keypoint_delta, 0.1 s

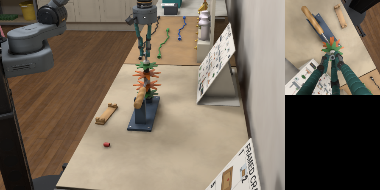R -7 541 1436, -1 100 0, -100 -1 4, 21. Base. Camera 792, -2 46 89, 100 4 0

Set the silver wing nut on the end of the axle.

R501505502493500500508500499 B500500500
